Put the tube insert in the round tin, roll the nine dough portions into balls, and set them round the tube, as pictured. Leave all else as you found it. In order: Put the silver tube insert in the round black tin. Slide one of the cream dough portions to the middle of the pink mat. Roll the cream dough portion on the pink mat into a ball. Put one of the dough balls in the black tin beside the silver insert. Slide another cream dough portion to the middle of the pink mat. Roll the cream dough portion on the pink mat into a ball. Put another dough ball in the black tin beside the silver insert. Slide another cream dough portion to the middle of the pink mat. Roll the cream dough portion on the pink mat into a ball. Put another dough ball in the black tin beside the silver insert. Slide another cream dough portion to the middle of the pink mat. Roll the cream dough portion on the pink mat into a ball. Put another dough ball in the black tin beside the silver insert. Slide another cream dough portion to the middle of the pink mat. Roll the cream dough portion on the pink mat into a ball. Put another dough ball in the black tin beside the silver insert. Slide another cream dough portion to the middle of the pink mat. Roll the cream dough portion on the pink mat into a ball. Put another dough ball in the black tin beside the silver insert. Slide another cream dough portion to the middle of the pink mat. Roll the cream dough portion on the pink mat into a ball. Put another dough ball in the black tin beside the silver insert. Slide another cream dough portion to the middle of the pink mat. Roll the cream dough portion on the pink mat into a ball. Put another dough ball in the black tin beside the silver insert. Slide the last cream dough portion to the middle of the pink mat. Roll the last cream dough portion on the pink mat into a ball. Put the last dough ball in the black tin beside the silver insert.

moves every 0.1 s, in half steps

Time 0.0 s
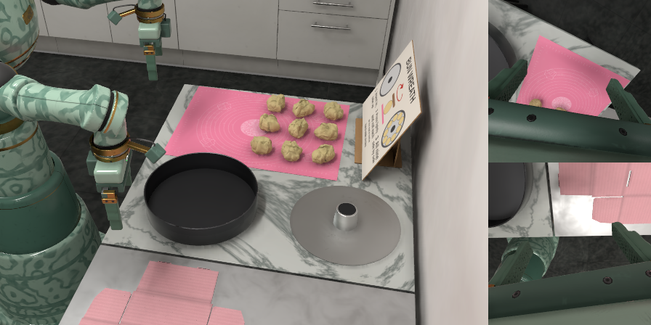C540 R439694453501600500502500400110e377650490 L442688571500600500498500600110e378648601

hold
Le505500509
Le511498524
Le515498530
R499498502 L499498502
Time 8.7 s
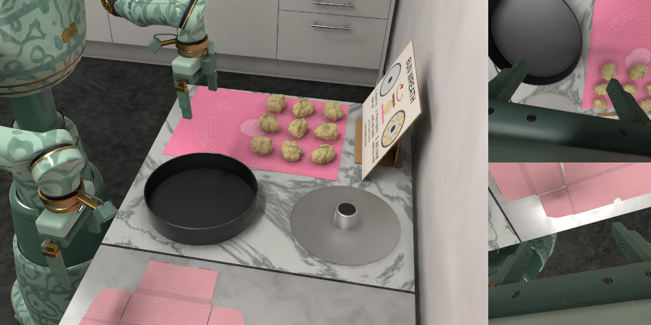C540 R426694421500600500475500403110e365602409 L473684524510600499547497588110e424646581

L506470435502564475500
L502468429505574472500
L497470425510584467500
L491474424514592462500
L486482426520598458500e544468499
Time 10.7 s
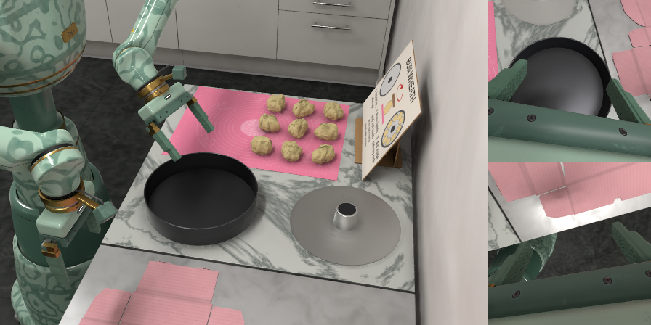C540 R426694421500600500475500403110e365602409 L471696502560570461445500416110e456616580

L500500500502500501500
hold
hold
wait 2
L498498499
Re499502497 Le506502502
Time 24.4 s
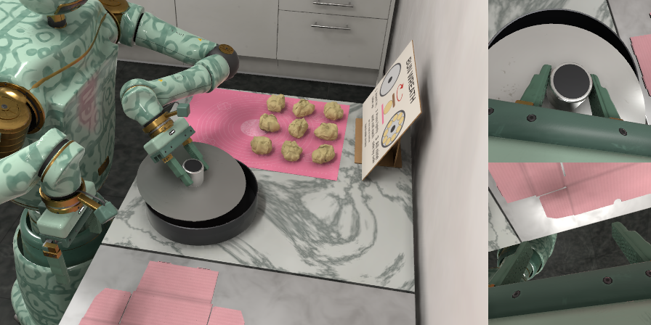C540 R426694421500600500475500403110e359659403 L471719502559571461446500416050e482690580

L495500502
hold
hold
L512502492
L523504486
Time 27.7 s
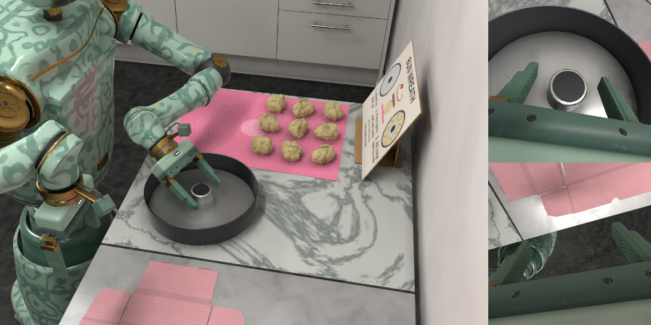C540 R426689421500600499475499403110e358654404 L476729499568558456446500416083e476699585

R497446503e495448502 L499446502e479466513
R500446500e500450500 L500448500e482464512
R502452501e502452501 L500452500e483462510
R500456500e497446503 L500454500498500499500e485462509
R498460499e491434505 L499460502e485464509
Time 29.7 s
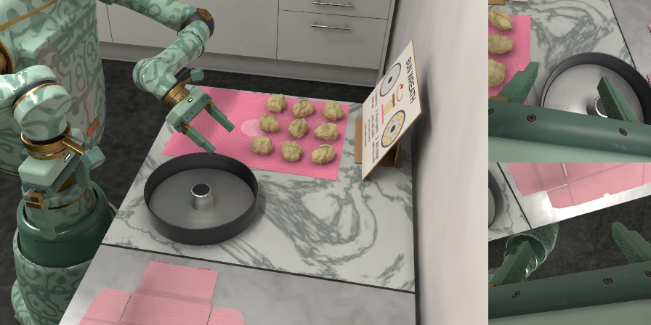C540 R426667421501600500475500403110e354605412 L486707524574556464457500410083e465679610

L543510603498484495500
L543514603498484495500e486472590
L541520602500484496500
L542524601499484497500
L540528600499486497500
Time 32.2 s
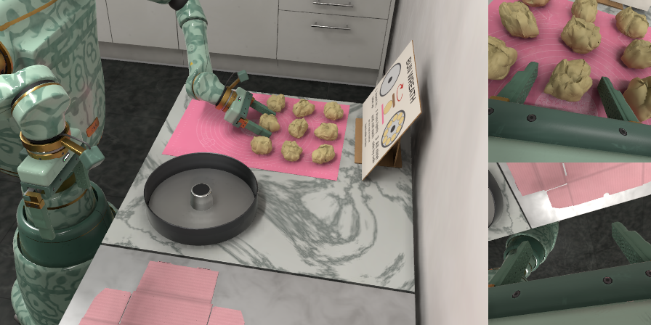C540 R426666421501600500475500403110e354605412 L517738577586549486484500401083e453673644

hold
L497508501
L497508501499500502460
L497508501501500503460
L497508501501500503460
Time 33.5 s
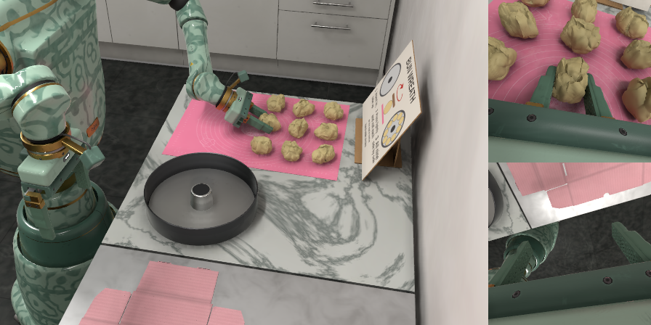C540 R426666421501600500475500403110e354605412 L517738577586549486484500401036e453673644

hold
hold
hold
hold
L499498502499500502500
L497494503501500503500
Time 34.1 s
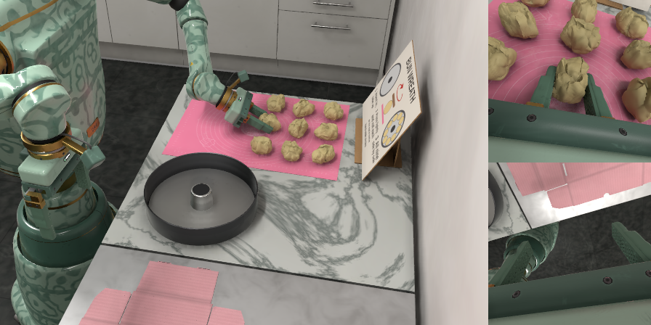C540 R426666421501600500475500403110e354605412 L517738577586549486484500401036e453673644

L485476504
L469458506
L441464512
L416480518
L405498518
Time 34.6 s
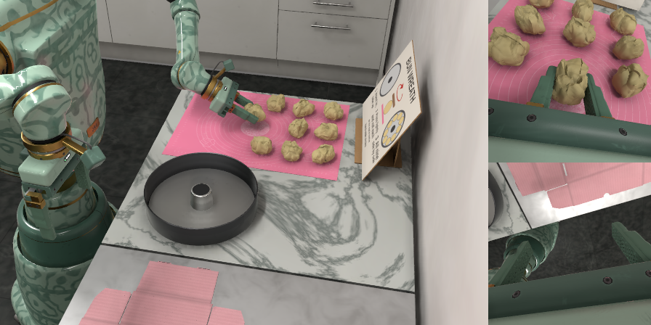C540 R426666421501600500475500403110e354605412 L504731580585550486484500401036e448670651

L407512515
L428526511e480518507
L454536506
L477532503
L486522503
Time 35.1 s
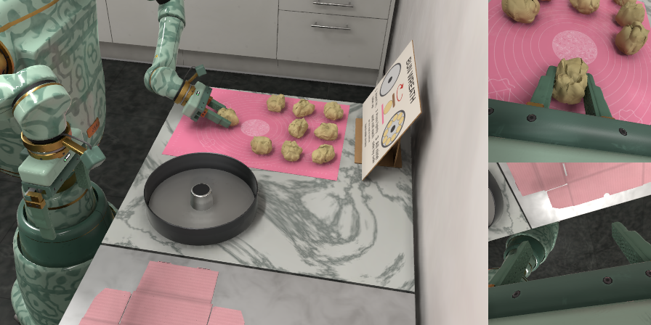C540 R426666421501600500475500403110e354605412 L488737582585550486484500401036e443675653

L493512501
L496508500
L497508501
L499508502500500504500
hold
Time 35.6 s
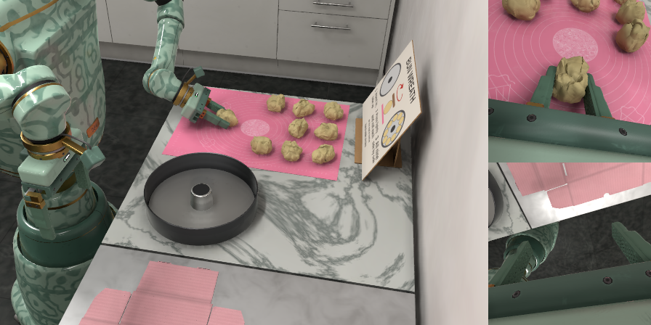C540 R426667421501600500475500403110e354605412 L487738582586549486484500401036e442675653

L497508501
L497508501501500503534
hold
hold
hold
L499504502499500502500
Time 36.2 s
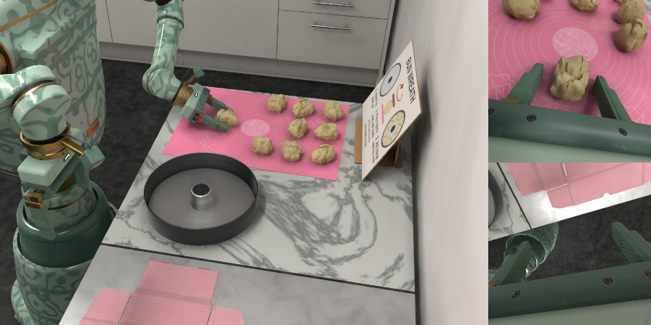C540 R426667421501600500475500403110e354605412 L487738582586549486484500401070e442675653

L495488502499500493500
L490470502497500481500
L488456503496498474500
L486452503495500472500
L487452501495500472500
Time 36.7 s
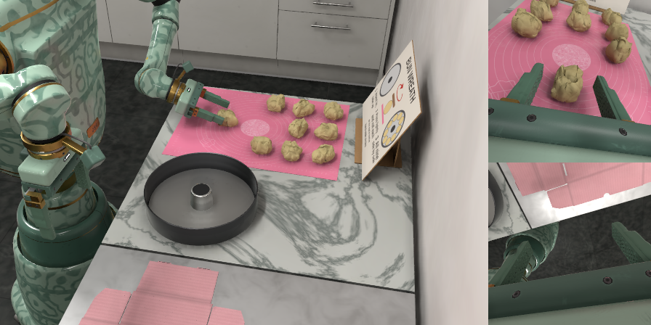C540 R426666421501600500475500403110e354605412 L484730583593533485484500401070e439677654

L487458501496500474500
L493474501496500483500
L497490501499500493500
hold
hold
hold
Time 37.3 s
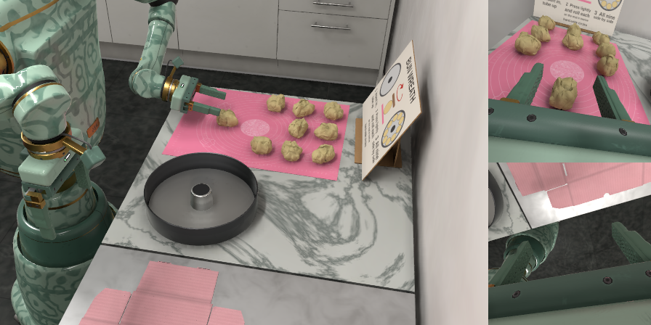C540 R426666421501600500475500403110e354605412 L483724583597521484484500401070e437678655

hold
hold
L500502500
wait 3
L500498500500500500460
hold
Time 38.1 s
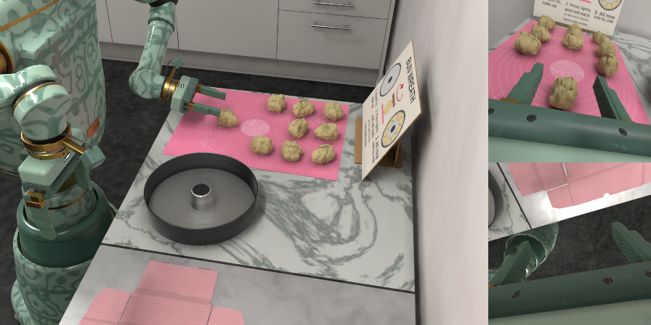C540 R426666421501600500475500403110e354605412 L483724583597521484484500401061e437678654

hold
L499500502
L505506498
L516518494
L518528493
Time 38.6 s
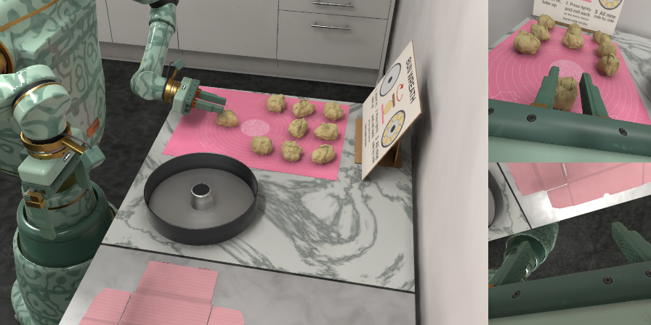C540 R426666421501600500475500403110e354605412 L484726582597521484484500401030e438679653

L511532496e509512484
L502522505e506502492
L504506517
L520500530
L544500540
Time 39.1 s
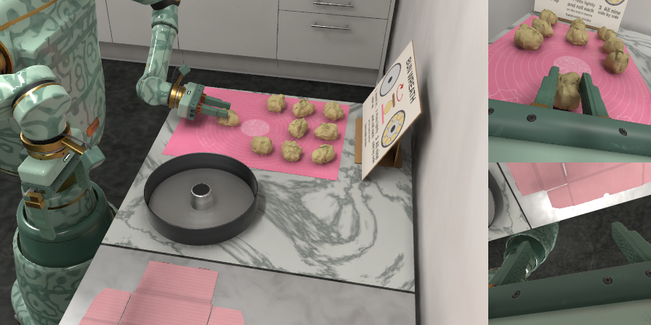C540 R426667421501600500475500403110e354605412 L488730585597521484484500401030e439678653

L568504534
L588510514
L592512483
L581512448e545518450
L546510424
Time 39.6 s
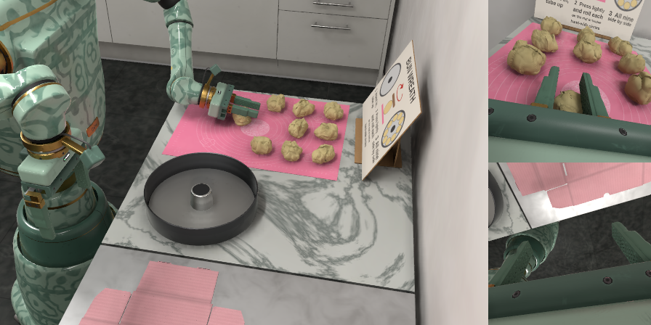C540 R426666421501600500475500403110e354605412 L509732584597520484484499401030e446676649

L496502413
L450496424
L417492449
L402490486e472524505
L401490523
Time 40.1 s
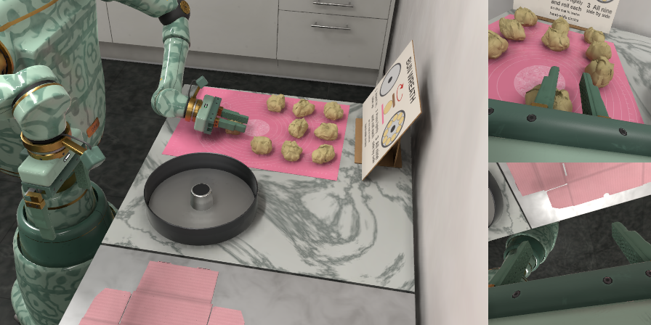C540 R426667421501600500475500403110e354605412 L496730569596521484484500401030e445685642

L422492556
L454496583
L497500588
L542504579
L577506555
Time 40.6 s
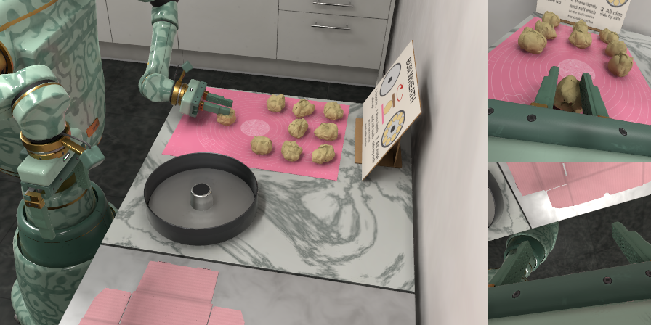C540 R426666421501600500475500403110e354605412 L490729588597521484484500401030e438675655

L595510521e532478492
L593512481
L580512445
L545508421
L503502408
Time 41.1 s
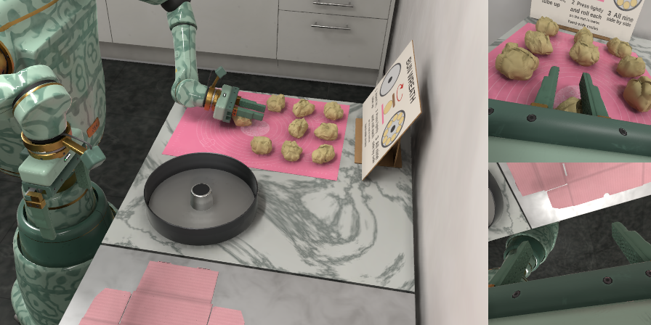C540 R426667421501600500475500403110e354605412 L511732581597521484484500401030e448677647

L460496415
L426492440e493536471
L406492475
L401490512
L416494549
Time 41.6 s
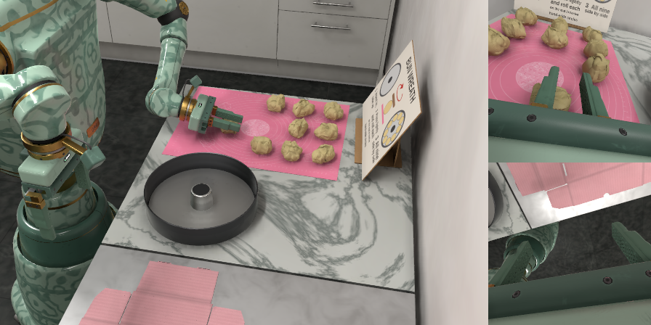C540 R426667421501600500475500403110e354605412 L495730568596521484484500401030e444685643

L445502579
L485504587
L527500579
L549500558e508454527
L545502532
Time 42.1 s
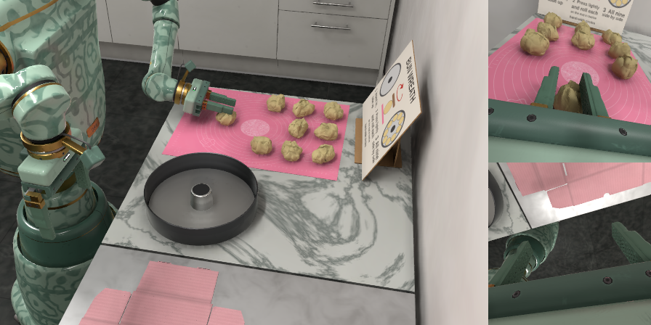C540 R426666421501600500475500403110e354605412 L492730589597521484484500401030e439675655

L529490513
L513468506
L491464490
L465480465
L450494450
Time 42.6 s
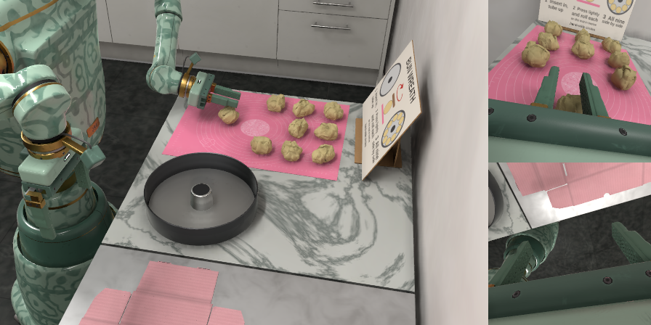C540 R426666421501600500475500403110e354605412 L492724587596521484484500401030e439673656

L447498445
L459498459
L478498480
hold
hold
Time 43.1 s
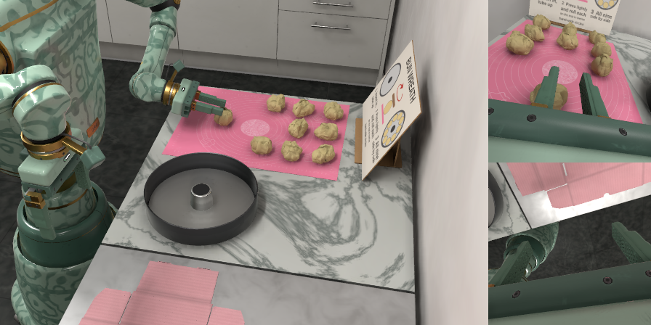C540 R426666421501600500475500403110e354605412 L484724579597521484484500401030e438681652

hold
L504504517
L504512530
L502524525e500492504
L502532512
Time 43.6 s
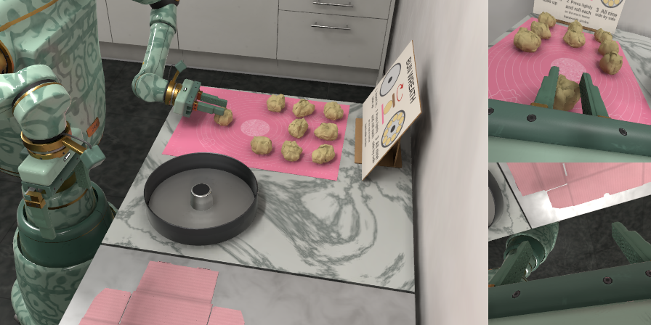C540 R426666421501600500475500403110e354605412 L485728583597521484484500401030e438679653

L508518521
L518504538
L547502548
L575506543
L592510513
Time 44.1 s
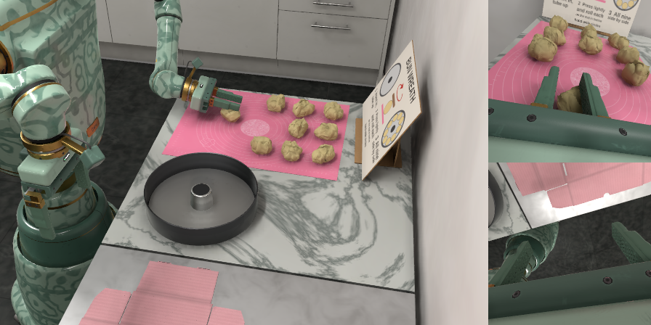C540 R426666421501600500475500403110e354605412 L497730592597520484484500401030e439673657

L592512478e540504467
L571512441
L542512418
L495504411
L455492418
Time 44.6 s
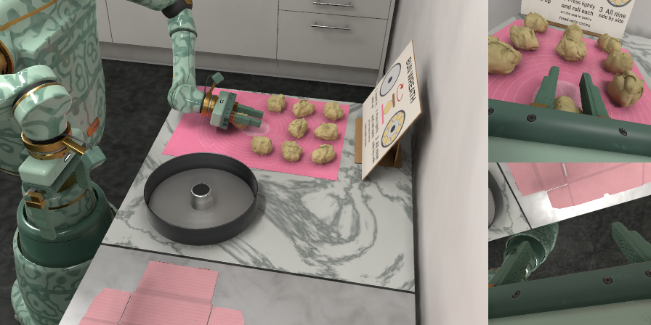C540 R426667421501600500475500403110e354605412 L508732574597521484484500401030e448679644

L421488446e490536478
L402490480e474526500
L403490519e460512527
L416490553e458492547
L449496578e466466559
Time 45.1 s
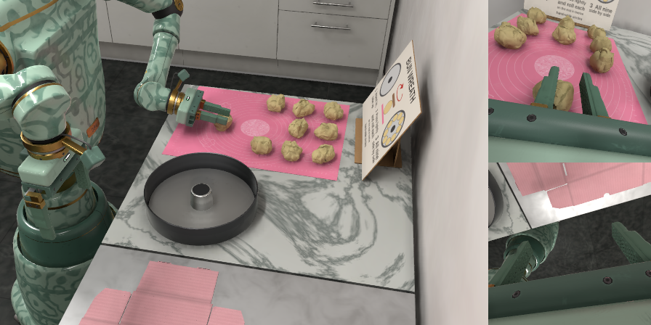C540 R426667421501600500475500403110e354605412 L485729577596521484484500401030e441684647

L489498591
L534502584
L569506562
L589508527
L595512493
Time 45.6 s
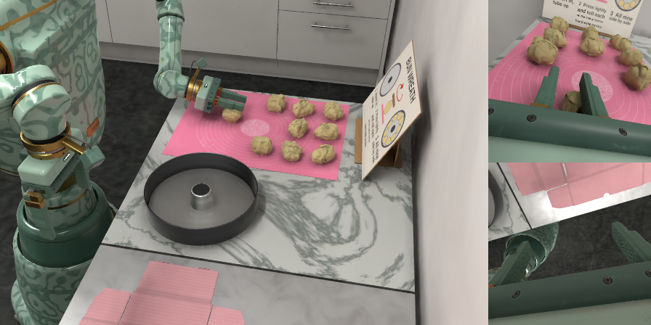C540 R426666421501600500475500403110e354605412 L500730592597520484484499401030e440672656

L581512454e544520453
L556510424e545530441
L513502410e532540440
L472496412
L434492435
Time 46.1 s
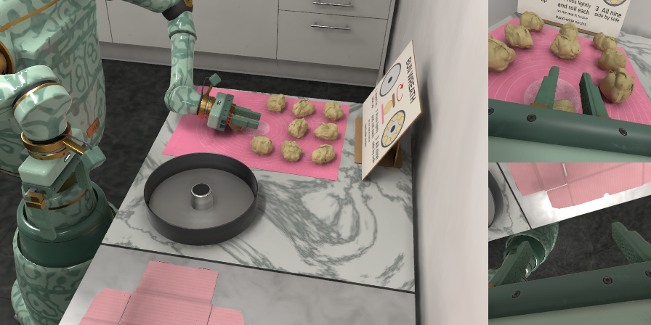C540 R426667421501600500475500403110e354605412 L506731572597521484484500401030e448681643

L410490466
L401490503
L408490537
L438496569e466472553
L472500590e477452560
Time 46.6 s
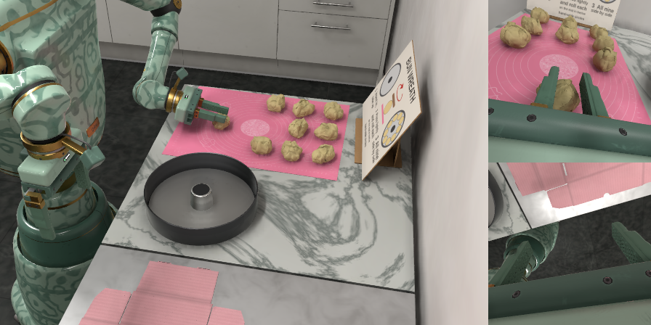C540 R426666421501600500475500403110e354605412 L485729580596521484484500401030e439683649

L517500583e490446550
L549500564
L553502540
L540500519
L521480507
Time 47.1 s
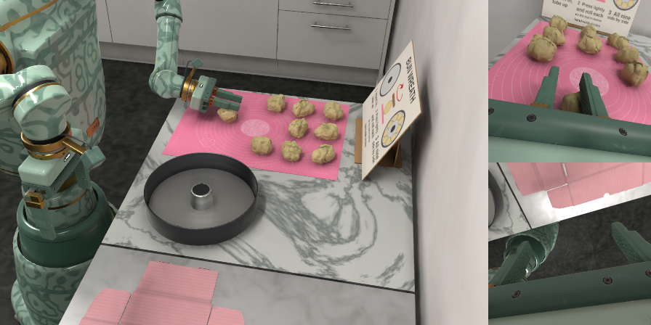C540 R426667421501600500475500403110e354605412 L495729592597521484484500401030e439673657

L503464499
L477470477
L453488456
L445498446
L448498449
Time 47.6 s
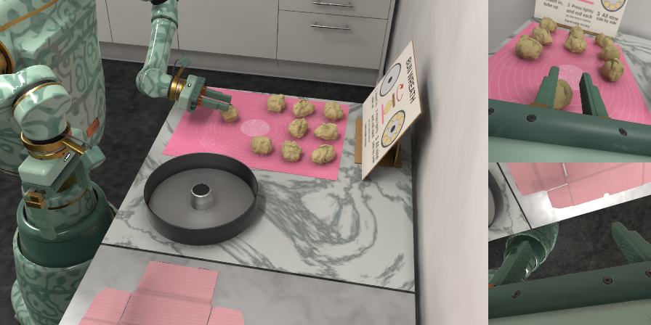C540 R426667421501600500475500403110e354605412 L486724583596521484484500401030e438676655

L466498468
hold
hold
hold
L534508508e518486499
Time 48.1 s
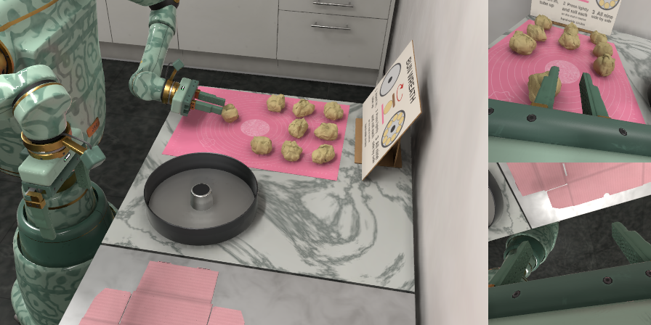C540 R426666421501600500475500403110e354605412 L484724580596521484484500401030e438680653

L569514516
L583518520
L576518521
L546526513
L513532501
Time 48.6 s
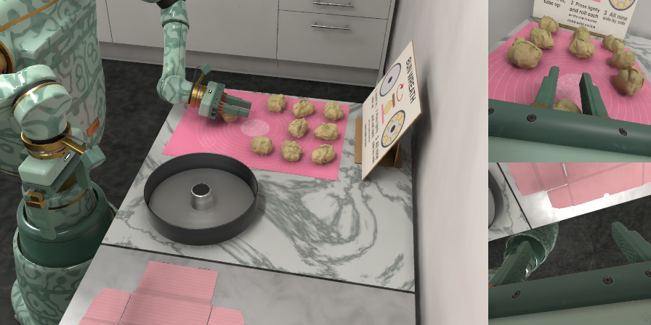C540 R426666421501600500475500403110e354605412 L501731584597521484484500401030e443676651

L491518481
L477498462
L449490452
L422490458e486534483
L405490488e473522502
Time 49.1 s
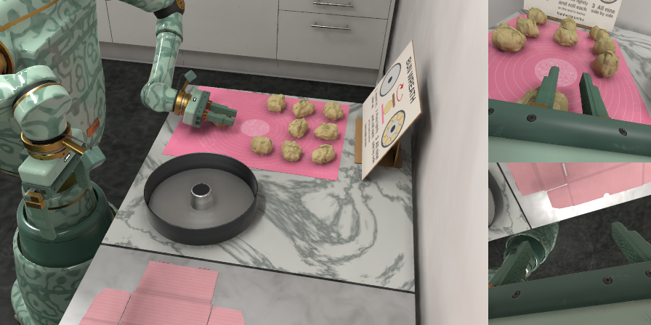C540 R426667421501600500475500403110e354605412 L489730575596521484484500401030e442683647

L405492525e461506525
L426498562e459482545
L456504588e466458555
L503502590e482440551
L546498581
